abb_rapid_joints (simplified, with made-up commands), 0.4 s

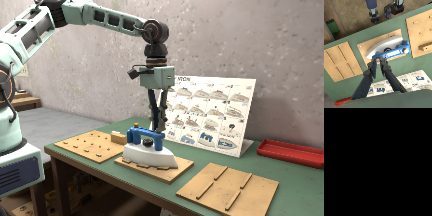R joints -34 54 -84 112 58 73 110, 430 -180 986, 1 0 -100, 3 100 0, 13. Torso joints 369. Base. Camera -101 -629 1204, 75 62 -23, 63 -78 -2
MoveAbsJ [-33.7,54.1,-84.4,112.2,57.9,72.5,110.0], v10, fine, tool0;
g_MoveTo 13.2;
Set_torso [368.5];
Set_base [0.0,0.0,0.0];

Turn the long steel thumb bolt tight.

MoveAbsJ [-33.4,54.2,-84.3,111.9,57.7,73.0,110.3], v10, fine, tool0;
g_MoveTo 28.1;
